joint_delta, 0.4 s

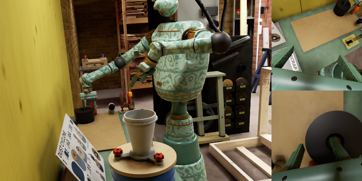R joints 51 33 -56 54 93 -87 -46, 532 -314 890, 2 17 -98, 99 -13 0, 64. L joints 95 75 -98 135 95 -57 25, 393 207 1153, 38 -47 -80, -79 -62 -1, 110. Torso joints 463. Base. Camera 938 1413 1436, -39 -89 -24, -91 42 -6

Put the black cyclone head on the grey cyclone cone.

R499501500500500500499467 B500500500
